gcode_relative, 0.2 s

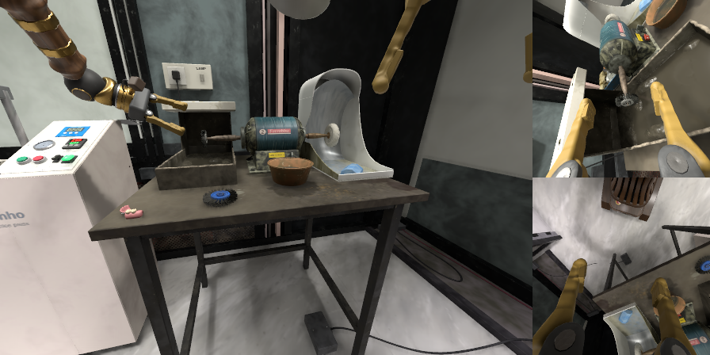R 430 9 218, 0 0 -100, 0 100 0, 100. L 498 584 181, 84 -39 -37, -53 -49 -69, 88. Camera 164 51 180, 79 52 -32, 55 -83 -1

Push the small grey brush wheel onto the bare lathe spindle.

T2 G91 G1 X-10.6 Y-2.4 Z9.7 A0.8 B0.6 C1.1 S87.6
